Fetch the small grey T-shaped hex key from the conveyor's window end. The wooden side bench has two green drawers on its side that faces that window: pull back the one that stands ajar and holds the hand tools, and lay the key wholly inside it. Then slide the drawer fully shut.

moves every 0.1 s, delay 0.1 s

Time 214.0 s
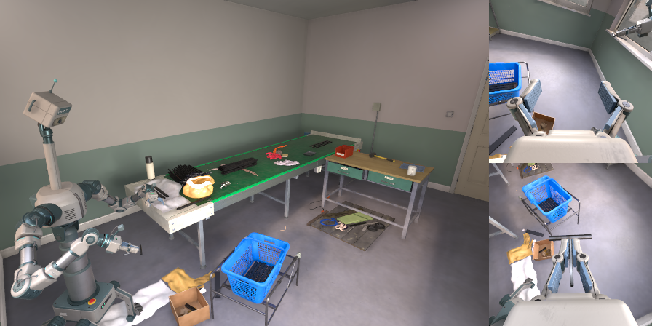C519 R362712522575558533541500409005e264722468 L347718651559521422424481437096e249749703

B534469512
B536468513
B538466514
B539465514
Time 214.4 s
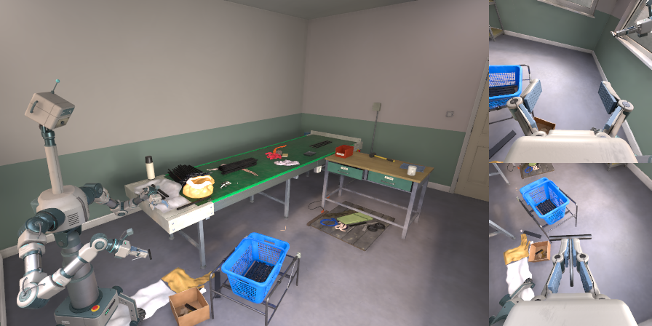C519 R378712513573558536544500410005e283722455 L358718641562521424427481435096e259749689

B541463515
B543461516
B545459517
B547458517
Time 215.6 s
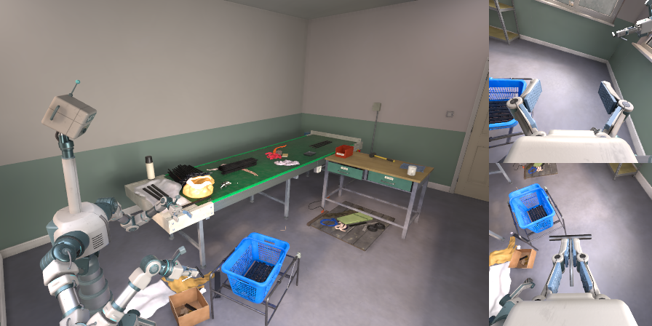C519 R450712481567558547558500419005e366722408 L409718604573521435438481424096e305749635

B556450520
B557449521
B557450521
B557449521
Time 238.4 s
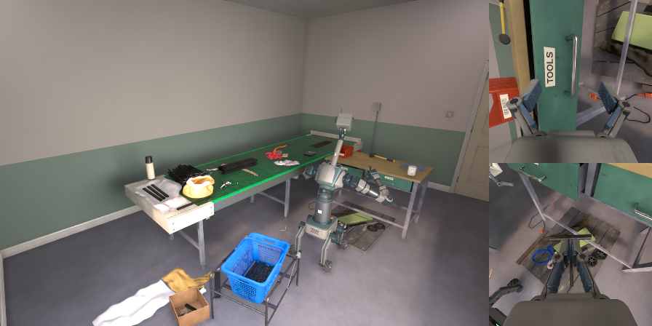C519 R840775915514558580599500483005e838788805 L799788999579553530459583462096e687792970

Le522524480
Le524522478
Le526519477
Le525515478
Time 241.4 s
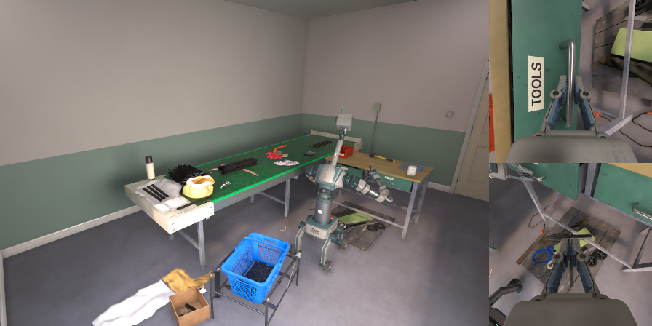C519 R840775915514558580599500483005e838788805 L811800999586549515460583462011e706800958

R497493510499502500500 L489501491
R495489520498505500500 L481502483
R492485529497507501500 L472502475e477523489
R491481536496509501500 L466502469e472527485
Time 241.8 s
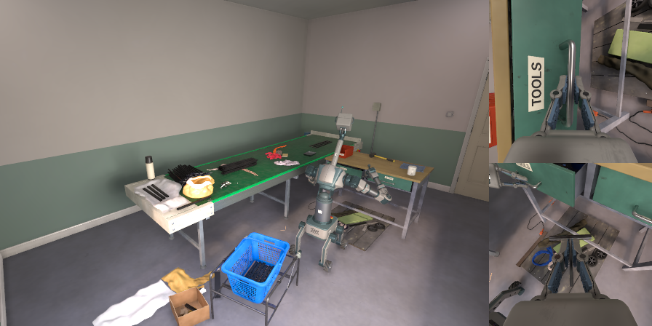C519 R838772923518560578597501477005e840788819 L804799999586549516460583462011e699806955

R490479539496510500500 L462503465e468526484
R490479539497509500500 L461503464e466524483
R491480536497508501500 L460503463e465522482
R493483531497508501500 L460503463e465519482
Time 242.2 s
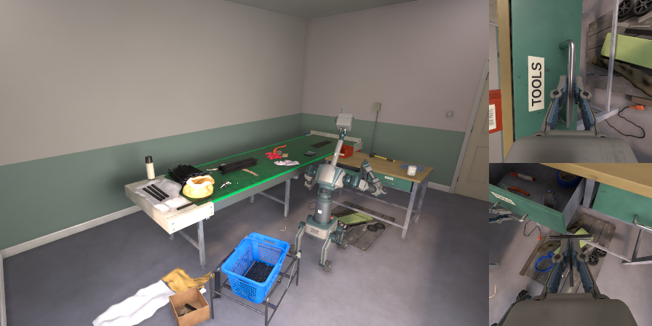C519 R835764940527565571593500464005e840781845 L787799993586548516460584462011e685816948

R495488522498506500500 L461503463e465517481
R496492514499503500500 L463503464e466514481
R498495506 L467503469e470511482
L473503474e476508484
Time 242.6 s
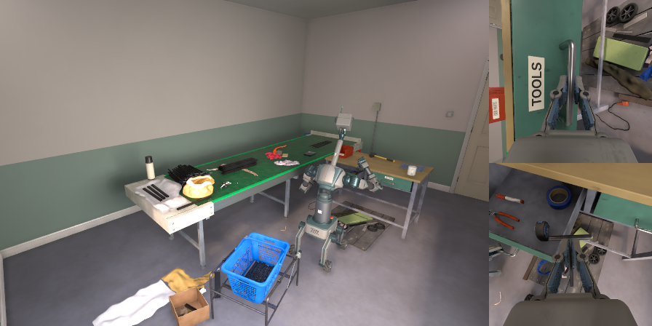C519 R833760947531567568591500459005e838777855 L772799979586548516460584462011e670822940

L481503481
L487503488
L494503494
hold
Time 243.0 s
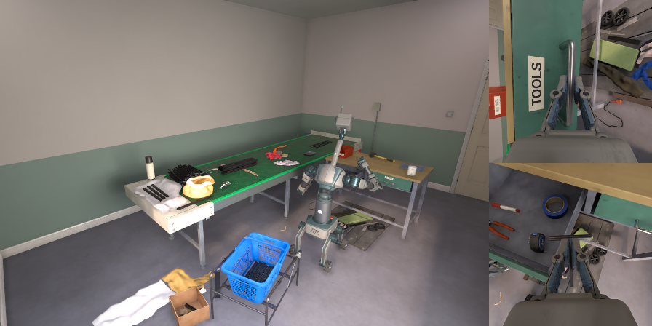C519 R833760947531567568591500459005e838777855 L766799973586548516460584462011e665824937

hold
hold
hold
R499498501
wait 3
R495502510499502500500e499495507
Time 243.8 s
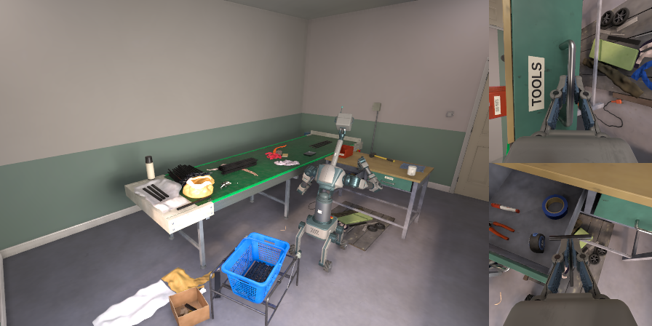C519 R833760947531567568591500459005e838777855 L766799973586548516460584462011e665824937

R490505522498503501500e497489516
R484508533498504501500e490491527
R481510540498504502500e483493534
R480512545497504502500e482486535
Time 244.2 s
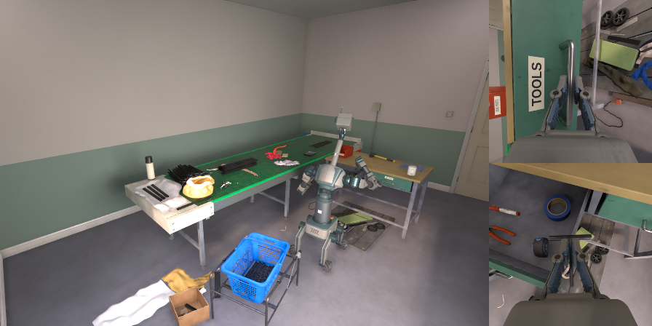C519 R829764958533569564589500454005e834773866 L766799973586548516460584462011e665824937

R480513545497505501500e480485536
R479512544498505501500
R479513545498505502500
R479512546498505502500e469481536
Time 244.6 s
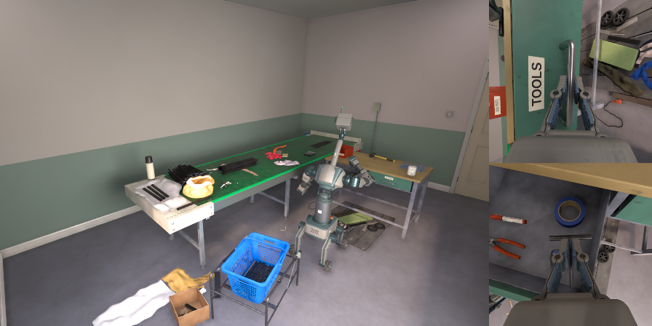C519 R821770977536573558585500448005e823767882 L766799973586548516460584462011e665824937

R479513545498505501500e466479535
R481516542498504502500e462484533 L499503498
R483523539498504502500e461485529
R488533529499503501500e469491520
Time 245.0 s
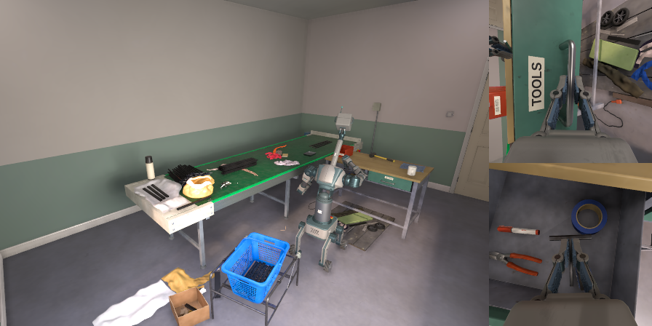C519 R812778997537577551581500442005e807758896 L766799973586548516460584462011e665824937

R494540518e479503511
R499542509e488513505
R500538503500500501500e492517502
R501529500
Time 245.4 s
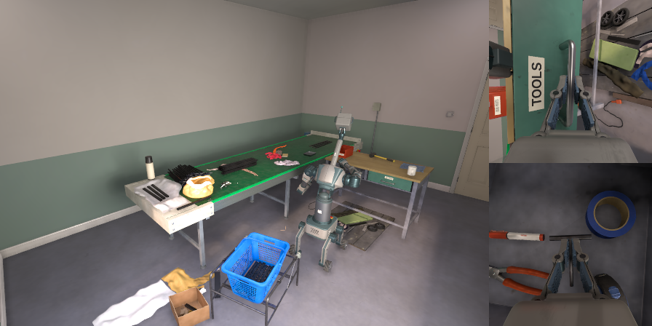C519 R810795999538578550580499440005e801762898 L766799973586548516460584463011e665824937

R501518500
R500511499
R499508498
hold
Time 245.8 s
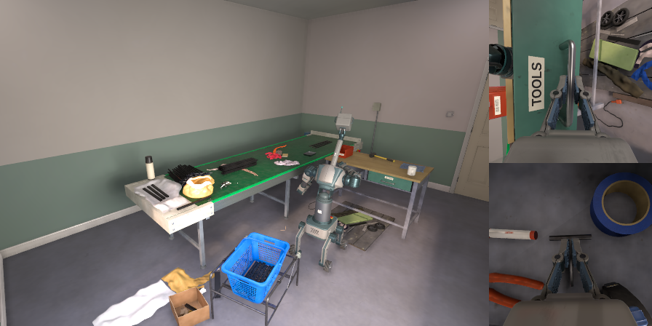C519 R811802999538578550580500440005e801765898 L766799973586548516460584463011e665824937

R500504498
hold
hold
R500499499500500500500
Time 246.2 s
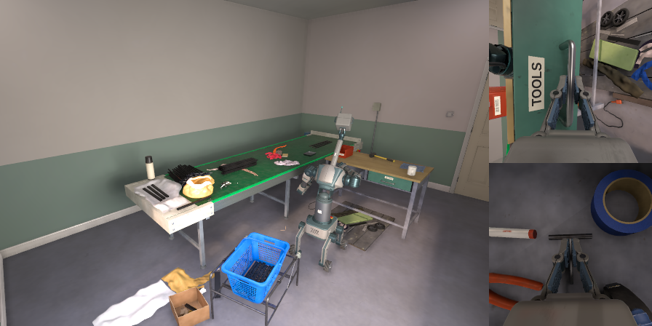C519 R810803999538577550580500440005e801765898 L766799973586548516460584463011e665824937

hold
hold
hold
R500499498500500500518
hold
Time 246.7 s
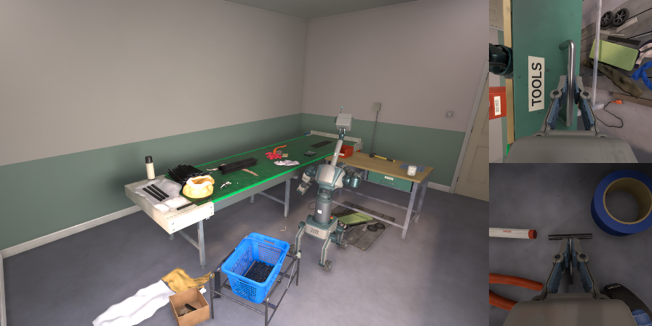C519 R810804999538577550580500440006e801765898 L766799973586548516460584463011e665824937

hold
hold
R500498499
R499489498
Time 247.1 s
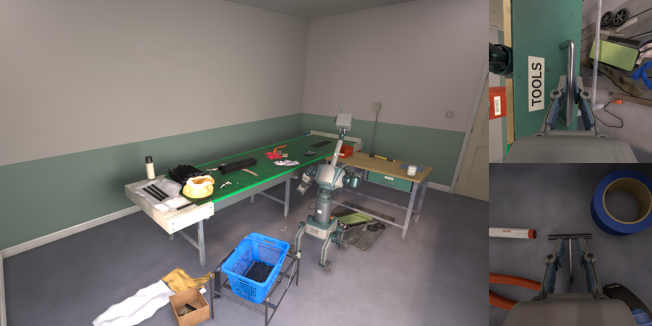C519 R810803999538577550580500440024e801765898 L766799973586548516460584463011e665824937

R498477496
R497462493
R496452491
R496448486500499500500
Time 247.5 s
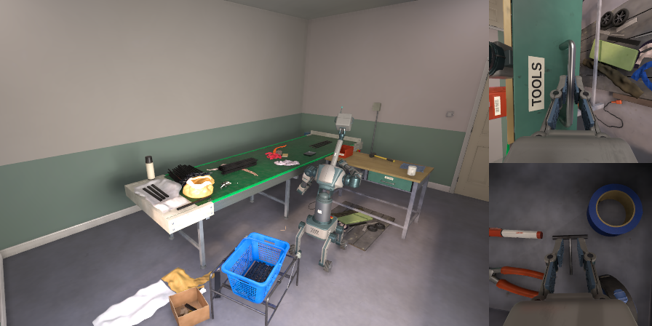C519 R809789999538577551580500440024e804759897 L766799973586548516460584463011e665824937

R497449479501498499540
R499454469503498499540
R501461461504497498540
R503469454504496497540
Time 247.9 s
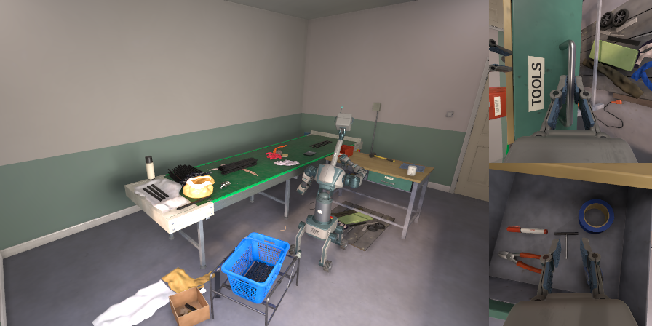C519 R808770990538574555582501443053e817754890 L766799973586548515460584463011e665824937

R503475450505495497540
R503479448505495497524
R504480449505495497500
R504480451504495497500 L499503499499500501500
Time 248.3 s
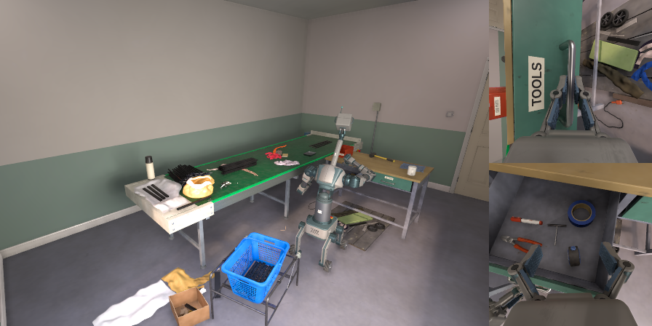C519 R809760969537567564586501449096e832755875 L766799973587548515460584463011e665824937

R503481453504496497500
R502485462503497497500
R502490474502497498500
R501494486
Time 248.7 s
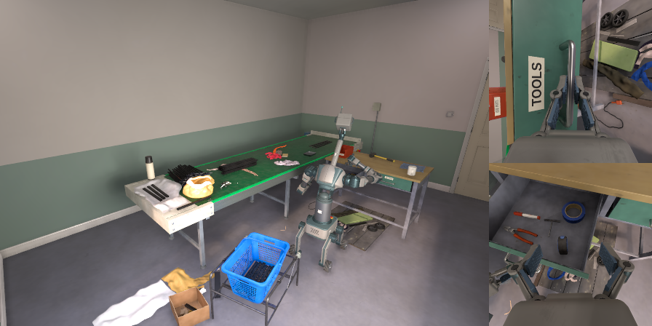C519 R810753952536561570589500454096e840755863 L766799973587548515460584463011e664824937

R500497495500500500500
hold
hold
hold
L507501506
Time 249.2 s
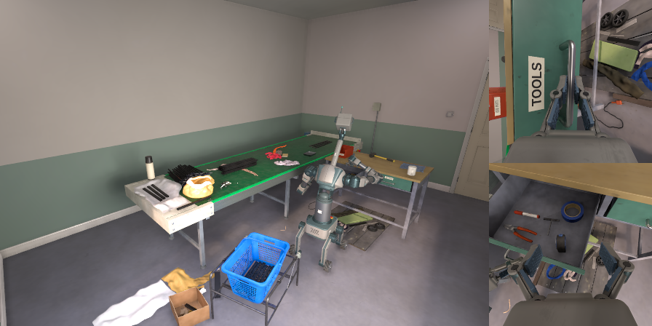C519 R811753951536561570589500454096e840755862 L766799973587548515460584463011e664824937

L515500514
L525500523
L531500529e531491517
L534499533e535489517
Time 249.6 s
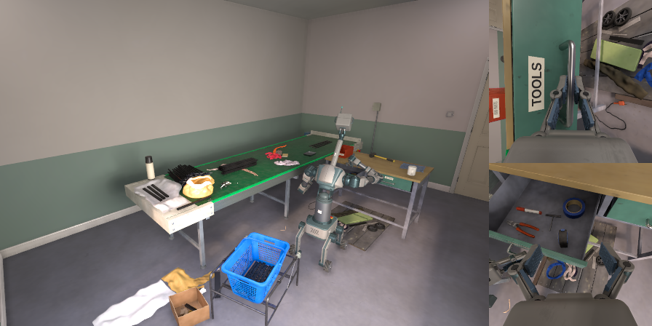C519 R810753951536561570589500454096e840755862 L774799981586548515460584463011e673821943

L537499535e536486518
L538499536e536483518
L537499535e536481516
R500499499 L537499536e536478515
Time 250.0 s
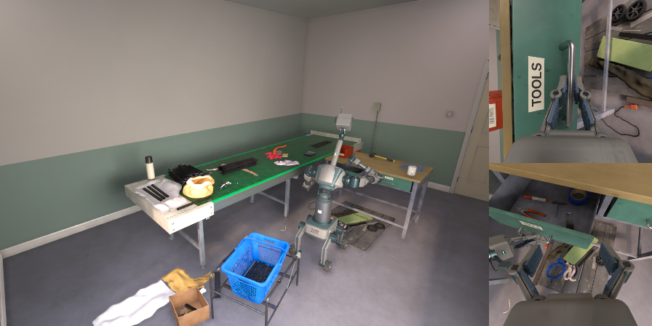C519 R811753951536561570589500454096e840755862 L790799996586548514459583462011e689814951

L537499536e537475515
L537499536e537472514
L536499535e537468513
L532499531e534468511
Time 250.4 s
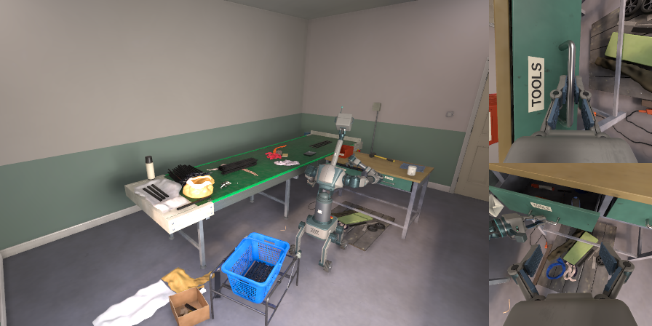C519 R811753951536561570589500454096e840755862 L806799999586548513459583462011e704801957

L527498527e531468508
L520498521
L513498515
L508498509
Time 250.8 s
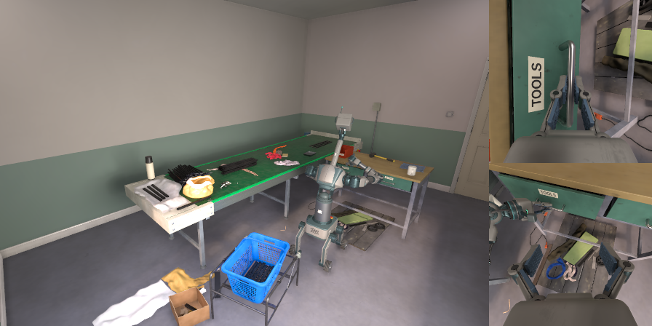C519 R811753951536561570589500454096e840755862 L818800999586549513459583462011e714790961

L505498507
L503498505
L503498505
L502498504
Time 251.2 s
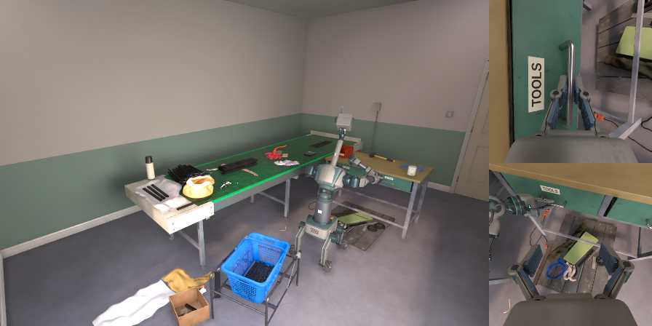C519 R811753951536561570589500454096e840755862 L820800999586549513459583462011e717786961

L501498503
L500498503
L501498503
L501498503
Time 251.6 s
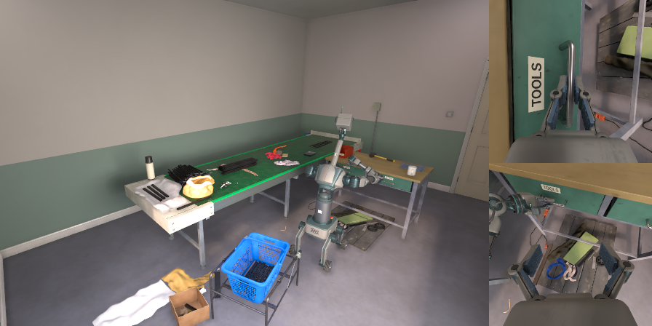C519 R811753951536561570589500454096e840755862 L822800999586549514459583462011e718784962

L500498503
hold
L500498503
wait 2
L499498502500499499523
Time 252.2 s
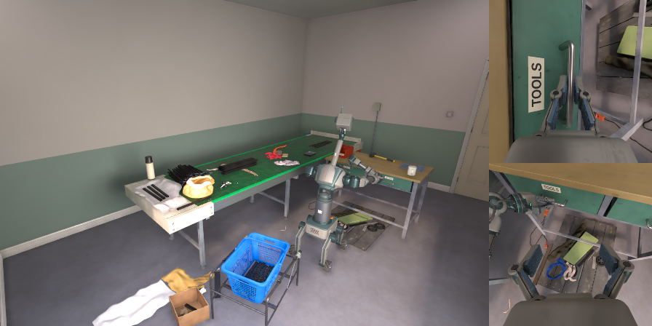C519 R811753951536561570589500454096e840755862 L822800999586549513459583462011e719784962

hold
L499498501
L497497498
L488492496
